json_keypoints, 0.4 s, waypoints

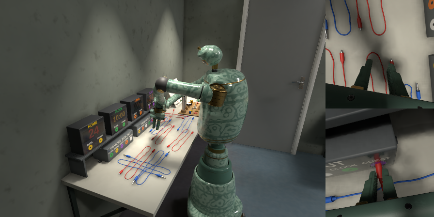R 546 -278 52, 57 -12 -81, -20 -98 0, 12. L 461 41 131, 15 22 -97, 83 -56 0, 30. Base. Camera 148 1291 753, 19 -92 -34, -98 -19 -2
{"right": {"points": [477.0, -263.8, 148.8, 548.9, -262.5, 51.5, 542.7, -293.5, 51.6]}, "left": {"points": [443.0, 15.1, 246.4, 481.3, 26.9, 130.6, 439.9, 54.9, 130.5]}, "base": [0.0, 0.0, 0.000]}

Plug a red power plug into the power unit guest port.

{"right": {"points": [484.8, -266.1, 146.8, 558.3, -271.4, 51.6, 554.3, -291.0, 51.7]}, "left": {"points": [445.8, 14.5, 245.1, 483.7, 26.4, 129.1, 442.3, 54.3, 129.2]}, "base": [0.2, 0.1, 0.001]}
